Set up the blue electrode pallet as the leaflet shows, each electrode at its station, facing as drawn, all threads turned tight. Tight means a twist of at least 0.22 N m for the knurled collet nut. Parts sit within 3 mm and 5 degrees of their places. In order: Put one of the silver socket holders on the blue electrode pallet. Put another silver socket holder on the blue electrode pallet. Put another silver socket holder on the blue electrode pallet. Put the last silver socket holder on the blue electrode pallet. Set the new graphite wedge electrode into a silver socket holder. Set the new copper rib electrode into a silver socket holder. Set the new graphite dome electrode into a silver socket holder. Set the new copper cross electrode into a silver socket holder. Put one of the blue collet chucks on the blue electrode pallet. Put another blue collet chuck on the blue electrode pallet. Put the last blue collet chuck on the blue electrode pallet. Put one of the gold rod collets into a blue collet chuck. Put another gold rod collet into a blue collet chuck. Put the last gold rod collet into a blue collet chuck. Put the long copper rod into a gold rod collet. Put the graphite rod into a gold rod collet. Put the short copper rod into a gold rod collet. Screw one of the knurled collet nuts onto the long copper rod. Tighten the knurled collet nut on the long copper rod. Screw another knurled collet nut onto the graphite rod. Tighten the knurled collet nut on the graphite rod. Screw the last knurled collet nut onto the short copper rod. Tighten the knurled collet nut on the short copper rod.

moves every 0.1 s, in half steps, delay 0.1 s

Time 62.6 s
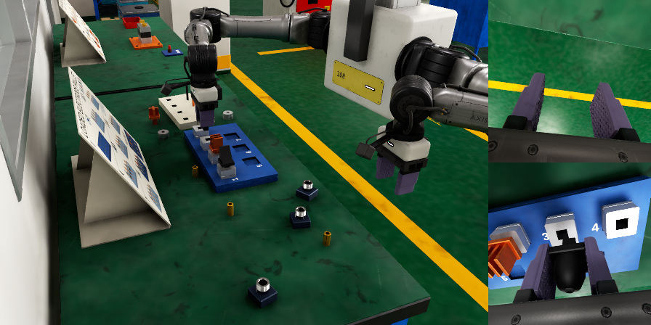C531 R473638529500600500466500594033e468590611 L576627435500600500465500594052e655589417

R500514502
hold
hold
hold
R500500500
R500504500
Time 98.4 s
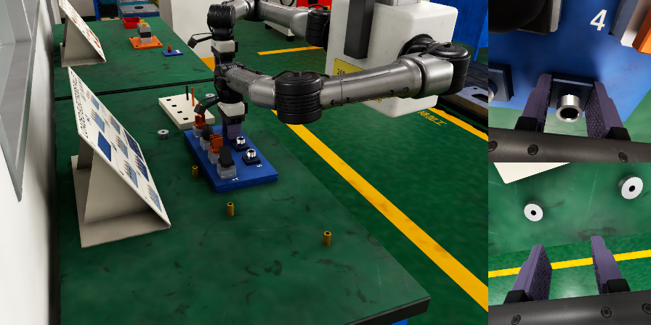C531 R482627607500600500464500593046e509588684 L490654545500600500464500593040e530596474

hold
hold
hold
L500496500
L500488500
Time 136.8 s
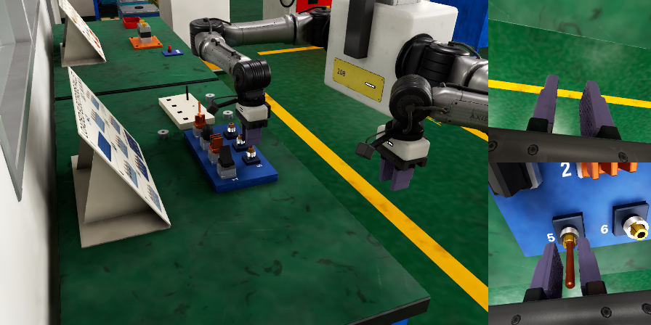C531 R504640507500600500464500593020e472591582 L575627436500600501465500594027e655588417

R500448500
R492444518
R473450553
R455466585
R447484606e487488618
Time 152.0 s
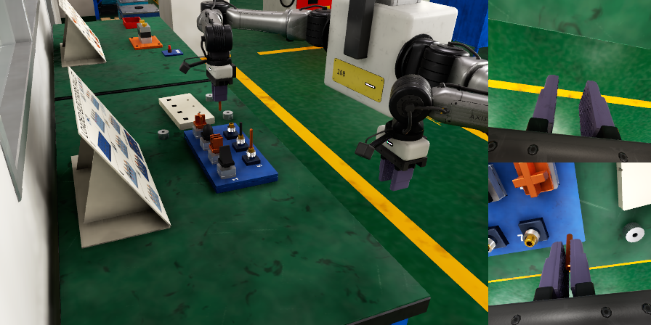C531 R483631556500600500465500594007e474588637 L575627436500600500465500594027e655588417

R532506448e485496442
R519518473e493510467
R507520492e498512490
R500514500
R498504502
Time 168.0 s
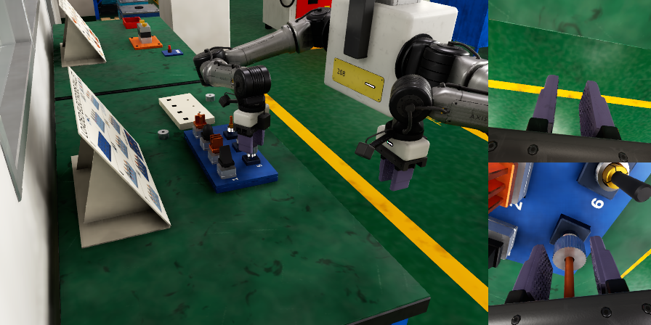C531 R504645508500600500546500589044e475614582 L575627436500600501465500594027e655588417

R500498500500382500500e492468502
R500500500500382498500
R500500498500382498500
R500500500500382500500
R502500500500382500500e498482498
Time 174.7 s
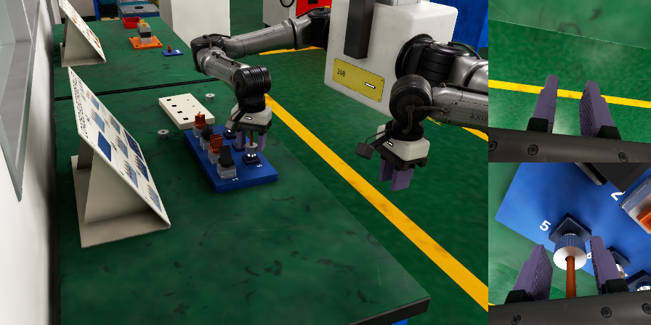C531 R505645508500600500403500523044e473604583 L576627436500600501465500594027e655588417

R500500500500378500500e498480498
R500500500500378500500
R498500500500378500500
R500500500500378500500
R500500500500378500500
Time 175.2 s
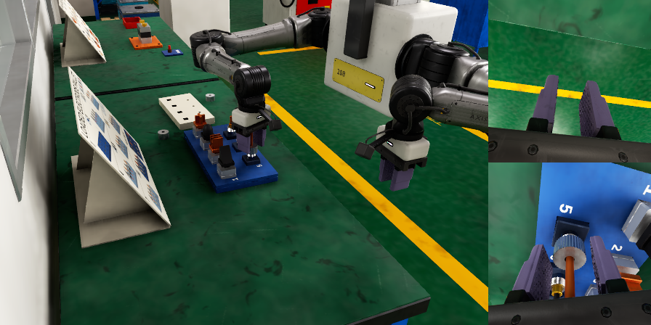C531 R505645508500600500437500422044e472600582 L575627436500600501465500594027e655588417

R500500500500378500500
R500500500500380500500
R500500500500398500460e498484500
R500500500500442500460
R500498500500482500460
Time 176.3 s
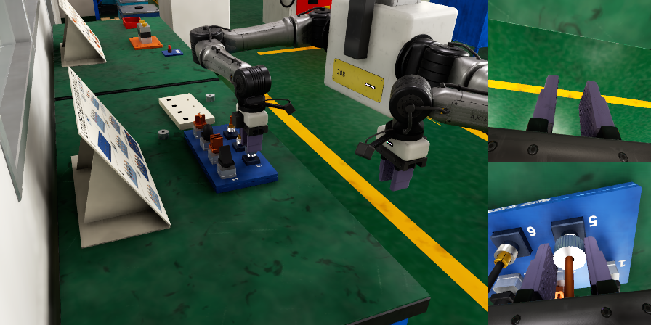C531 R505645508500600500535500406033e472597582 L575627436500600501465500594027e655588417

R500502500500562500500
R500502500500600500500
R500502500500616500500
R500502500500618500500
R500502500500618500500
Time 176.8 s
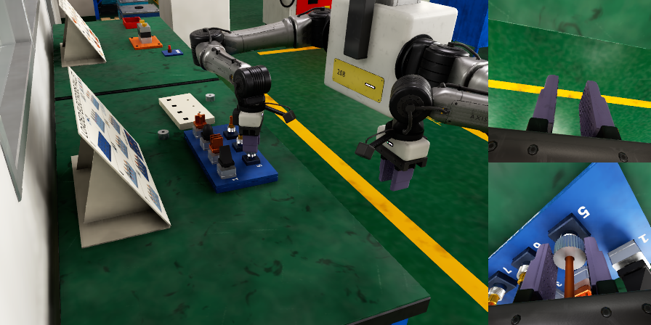C531 R505645508500600500474500403033e472599582 L575627436500600501465500594027e655588417

R500502500500618500500
R500502500500618500500e500506502
R500502500500618500500
R500502500500618500500
R500502500500618500500
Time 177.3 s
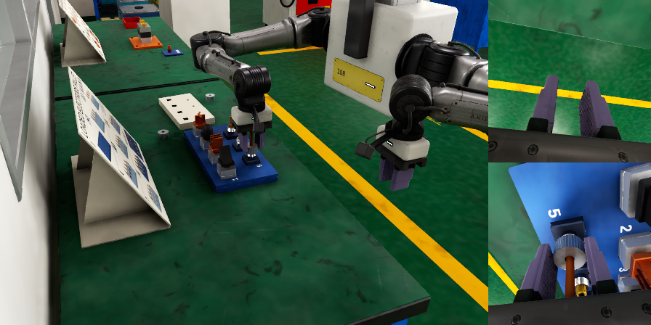C531 R505645508500600500402500478033e472601583 L575627436500600501465500594027e655588417

R500502500500618500500
R500502500500618500500e502510500
R500502500500618500500
R500502500500618500500
R500502500500618500500
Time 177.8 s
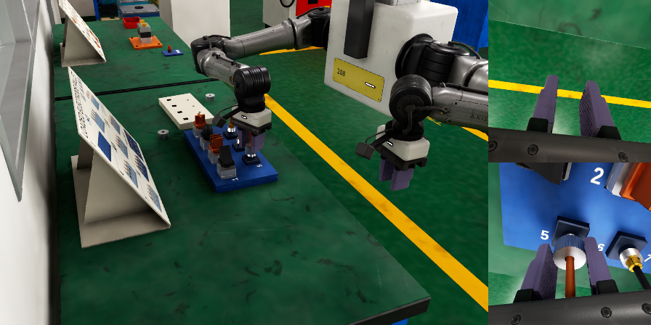C531 R504645508500600500435500576033e473605583 L575627436500600501465500594027e655588417

R500502500500618500500e502512500
R500502500500616500500
R500502500500618500500
R500502500500618500500
R500502500500600500500
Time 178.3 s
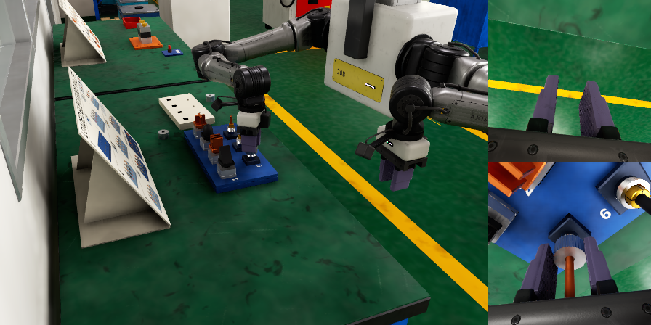C531 R504645508500600500537500593033e473609583 L576627436500600501465500594027e655588417

R500500500500556500500
hold
hold
R500500500500500500511
hold
hold
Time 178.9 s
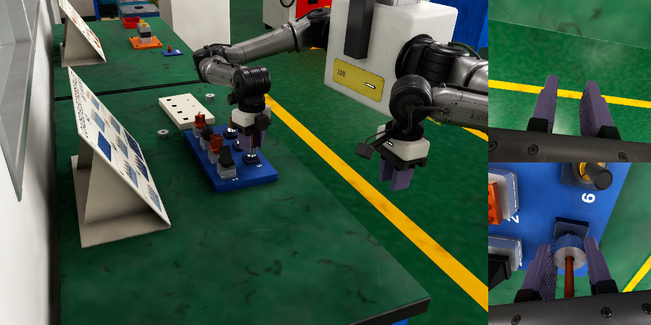C531 R504645508500600500575500567033e474611583 L575627436500600501465500594027e655588417

hold
hold
hold
R500500500500496500500
R500500500500460500500e498486498
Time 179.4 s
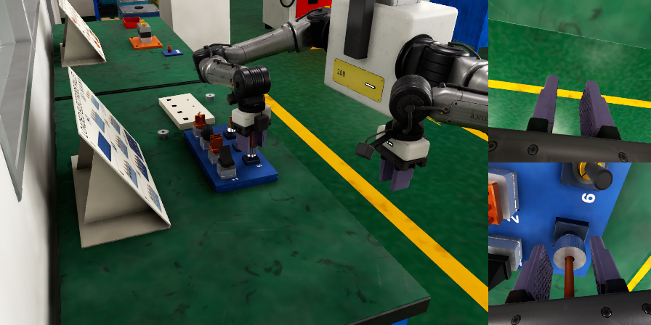C531 R504645508500600500574500567044e474612583 L575627436500600501465500594027e655588417

R500500500500416500500
R500500500500392500500
R500500500500384500500
R502500500500384500500
R500500500500384500500
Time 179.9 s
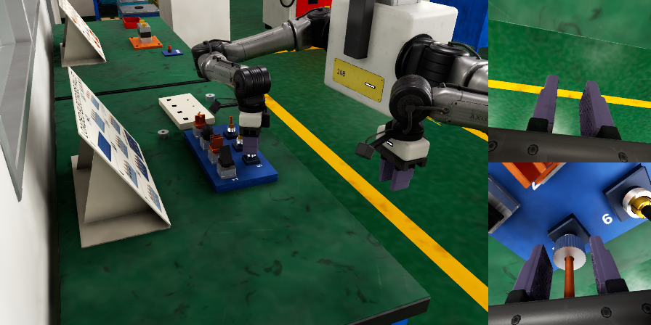C531 R505645508500600500501500600044e473608583 L576627436500600501465500594027e655588417

R500500500500384500500e496480501
R500500500500384500500
R500500500500384500500
R500500500500382500500
R500500500500384500500
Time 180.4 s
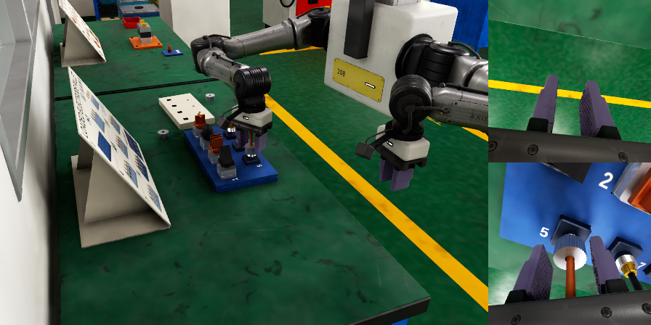C531 R505645508500600500413500549044e473604583 L575627436500600501465500594027e655588417

R500500500500384500500
R500500500500384500500
R500500500500384500500e498480498
R500500500500384500500
R498498500500384500500
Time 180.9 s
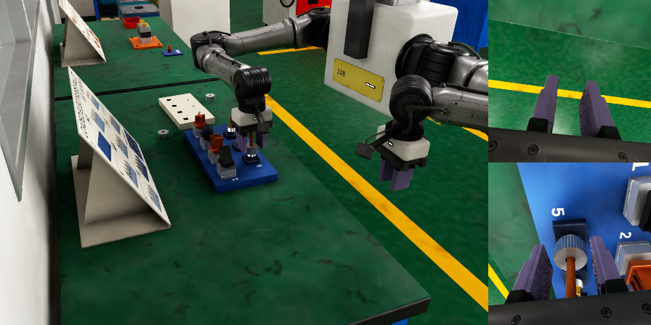C531 R505645508500600500415500447044e472601583 L576627436500600501465500594027e655588417

R498500500500384500500
R500500500500384500500
R500500500500384500500
R500500500500386500460
R500500500500422500460
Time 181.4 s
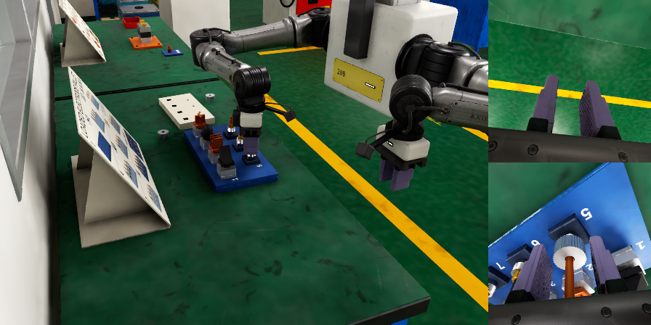C531 R504645508500600500506500400044e472599582 L576627436500600501465500594027e655588417

R502500500500466500460
hold
R500500500500500500465
hold
R500500500500504500500
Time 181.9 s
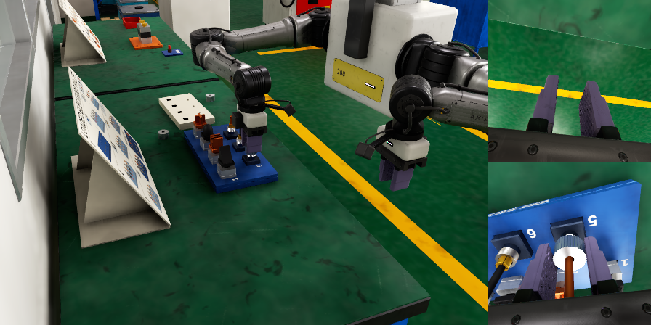C531 R505645508500600501531501405033e472598582 L575627436500600501465500594027e655588417

R500500500500540500500e500498500
R500500500500586500500
R500500500500610500500
R500500500500616500500
R500500500500618502500e500504500
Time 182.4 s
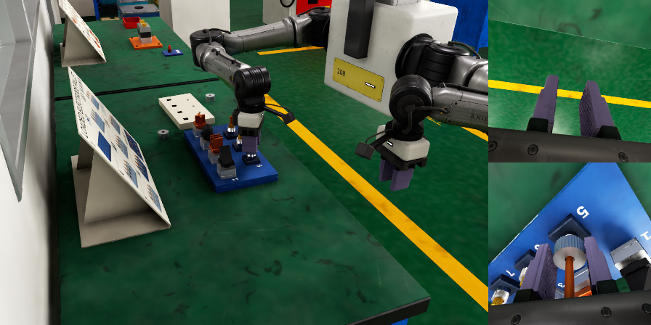C531 R505645508500600500470500405033e472599582 L575627436500600501465500594027e655588417

R500500500500618502500
R500500500500618500500
R500500500500618500500
R500500500500618500500
R500500500500618500500e500506502
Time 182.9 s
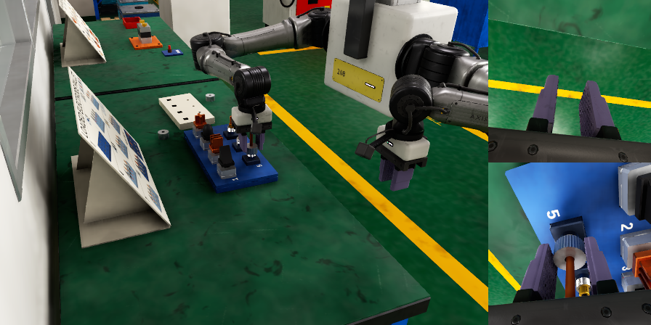C531 R505645508500600501402500483033e472602582 L576627436500600501465500594027e655588417

R500500500500618500500
R500500500500618500500
R500500500500618500500
R500500500500618500500
R500500500500618500500e502510500
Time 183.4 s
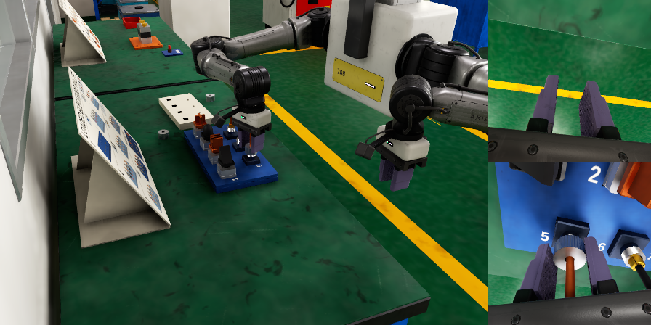C531 R505645508500600500439500579033e473605583 L576627436500600501465500594027e655588417

R500500500500618500500
R500500500500618500500
R500500500500618500500
R500500500500618500500
R500500500500614500500e503512497
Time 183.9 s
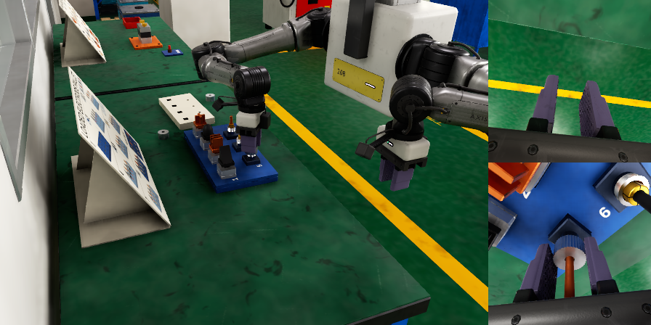C531 R504645508500600499541500591033e474609583 L576627436500600501465500594027e655588417

R500500500500578500500
R500500500500532500500
hold
hold
R500500500500500500511
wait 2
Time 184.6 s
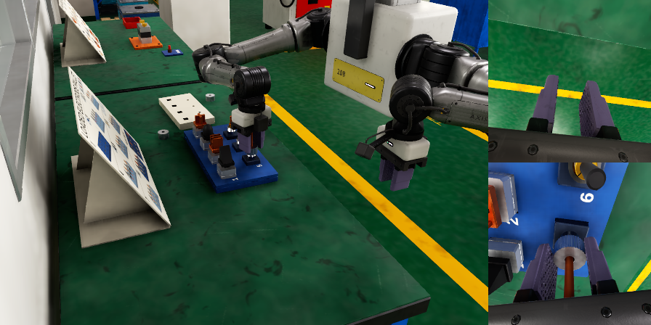C531 R504645508500600499577500563033e474611583 L575627436500600501465500594027e655588417

hold
hold
hold
R500500500500498500500
R500500500500462500500
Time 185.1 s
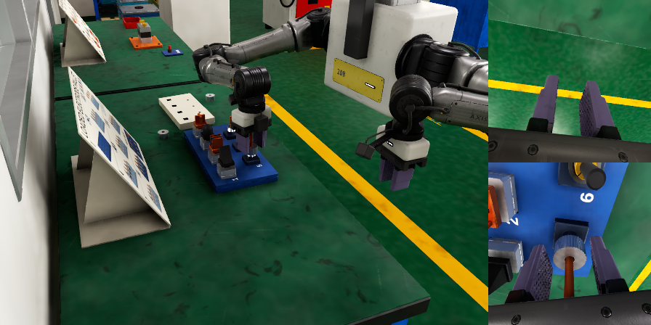C531 R504645508500600499577500564044e474611583 L575627436500600501465500594027e655588417

R500500500500416500500
R500500500500390500500
R500500500500384500500
R500500500500384500500e496478499
R500500500500384500500
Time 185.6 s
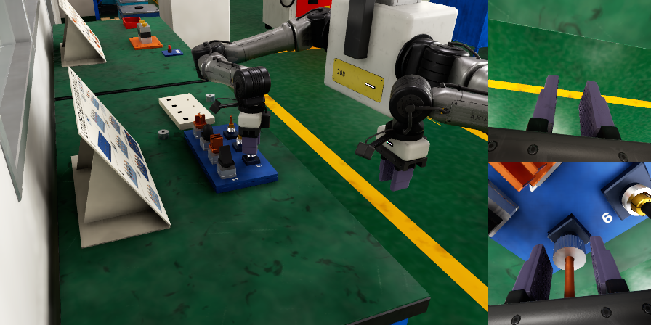C531 R505645508500600499505501600044e473609583 L576627436500600501465500594027e655588417

R500498500500384500500
R500498500500384500500
R500500500500384500500
R500502500500384500500
R500500500500384500500e498480498
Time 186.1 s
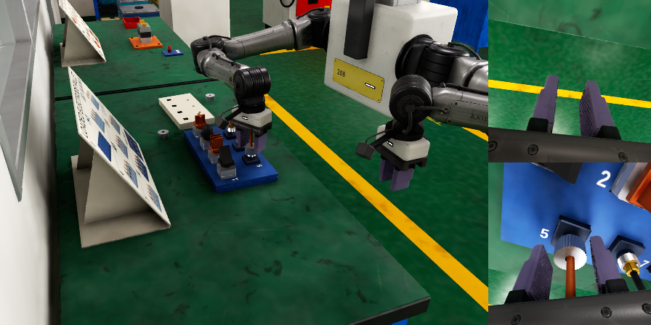C531 R505645508501600500415501553044e473605583 L576627436500600501465500594027e655588417

R500498500500384500500
R500498500500384500500
R500502500500384500500
R500500500500384500500
R500500500500382500500
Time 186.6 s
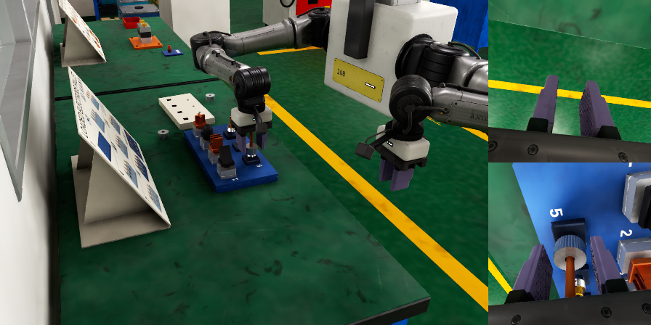C531 R505645508500600500413501451044e472601583 L576627436500600501465500594027e655588417

R500500500500382500500e498486500
R500500500500384500500
R500500500500384500500
R500500500498386500460
R500500500498422500460
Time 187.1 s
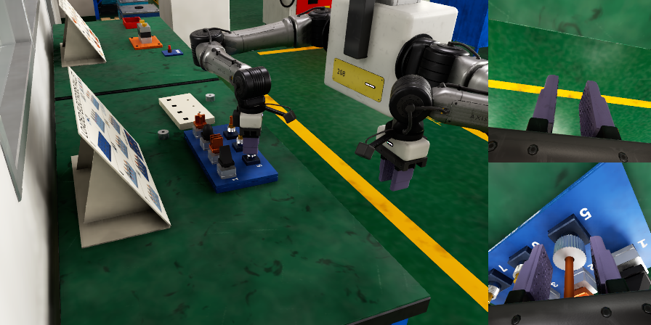C531 R505645508500600501502501400044e472599582 L575627436500600501465500594027e655588417

R500500500500468500460
hold
R500500500500500500460
hold
R500500500500504500500
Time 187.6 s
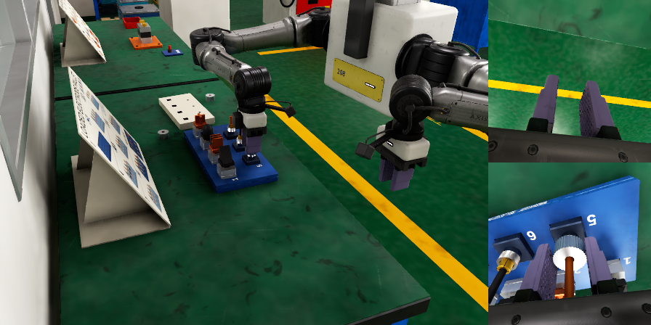C531 R505645508500600500526500403034e472598582 L575627436500600501465500594027e655588417

R500500500500540500500
R500500500500584500500e500500500
R500500500500610500500
R500500500500618500500
R500500500500618500500
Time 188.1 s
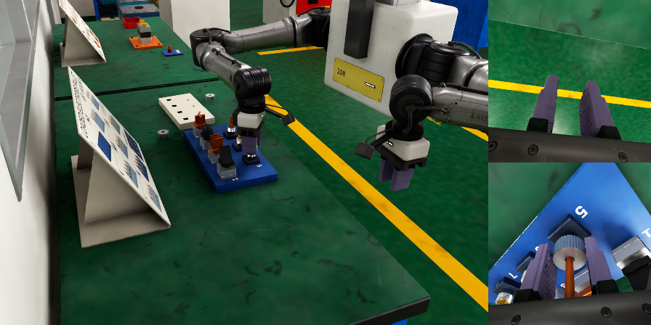C531 R505645508500600500465500406033e472599582 L575627436500600501465500594027e655588417

R500500500500618500500
R500500500500618500500e502506498
R500500500500618500500
R500500500500616500500
R500500500500618500500
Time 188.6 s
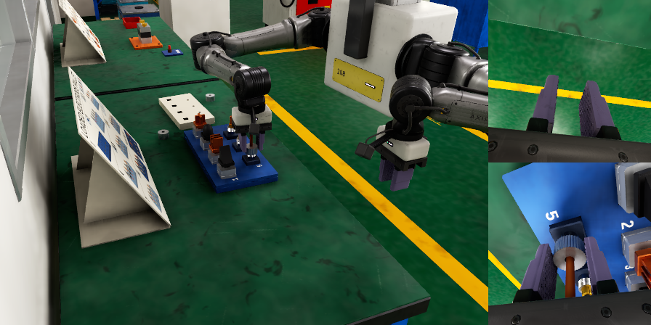C531 R505645508500600500401500488033e472602582 L576627436500600501465500594027e655588417

R500500500500618500500
R500500500500618500500e500508502
R500500500500618500500
R500500500500618500500
R500500500500618500500
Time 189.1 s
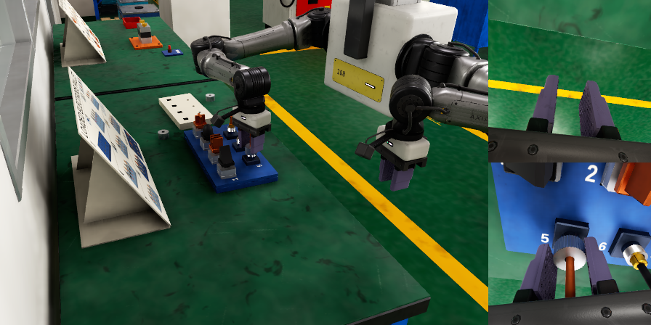C531 R505646508500600500442500582033e473605583 L576627436500600501465500594027e655588417

R500500500500618500500
R500500500500618500500e502510500
R500500500500618500500
R500500500500618500500
R500500500500616500500
